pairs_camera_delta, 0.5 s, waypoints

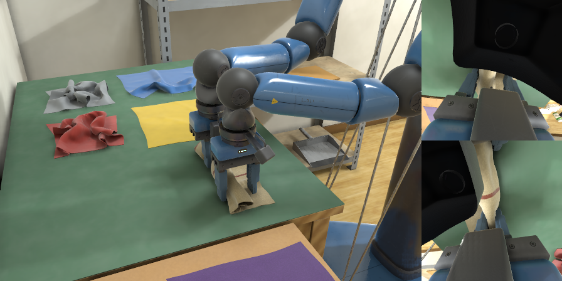R 8 44 906, 3 86 51, -94 20 -27, 19. L 55 101 809, 3 86 51, 94 -19 27, 57. Base. Camera 1312, -2 -86 -50

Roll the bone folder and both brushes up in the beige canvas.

R: position x=+0 y=+1 z=+0 rotation rx=-0.1 ry=+0.1 rz=+0.0 grip=-6 | L: position x=-5 y=+0 z=+3 rotation rx=+0.4 ry=+0.4 rz=-0.6 grip=-12 | base forward=+0 left=+0 turn_left=+0.0
